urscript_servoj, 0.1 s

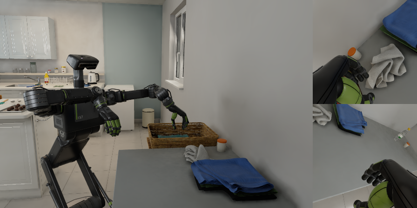R joints 109 29 -90 126 -109 89 -88, 402 -34 996, 2 0 -100, 99 11 2, 47, tips 15 16 124, 21 78 125, 4 78 125, -13 78 122, -27 80 109. L joints 102 51 -94 93 61 -90 82, 571 326 977, 0 -1 -100, -75 -66 0, 34, tips 15 -23 124, 21 -71 126, 4 -72 125, -12 -72 122, -28 -74 110. Torso joints 344. Base. Camera 1294 -693 1369, -65 73 -20, 75 67 1
servoj([1.9064, 0.5028, -1.5722, 2.2021, -1.9018, 1.5452, -1.5380]) # right
rq_move(130) # right
set_thumb([0.015, 0.016, 0.124]) # right
set_index([0.021, 0.078, 0.125]) # right
set_middle([0.004, 0.078, 0.125]) # right
set_ring([-0.013, 0.078, 0.122]) # right
set_little([-0.027, 0.080, 0.109]) # right
servoj([1.7870, 0.8855, -1.6477, 1.6309, 1.0701, -1.5655, 1.4399]) # left
rq_move(166) # left
set_thumb([0.015, -0.023, 0.124]) # left
set_index([0.021, -0.071, 0.126]) # left
set_middle([0.004, -0.072, 0.125]) # left
set_ring([-0.012, -0.072, 0.122]) # left
set_little([-0.028, -0.074, 0.110]) # left
set_torso([0.344])
set_base([0.000, 0.000, 0.0000])

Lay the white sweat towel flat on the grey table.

servoj([1.9083, 0.5027, -1.5705, 2.2011, -1.8988, 1.5460, -1.5395]) # right
servoj([1.7912, 0.8969, -1.6898, 1.5783, 1.0626, -1.5841, 1.5139]) # left
rq_move(165) # left
set_index([0.021, -0.071, 0.125]) # left
set_little([-0.028, -0.073, 0.110]) # left
set_torso([0.343])
set_base([0.000, 0.000, -0.0001])
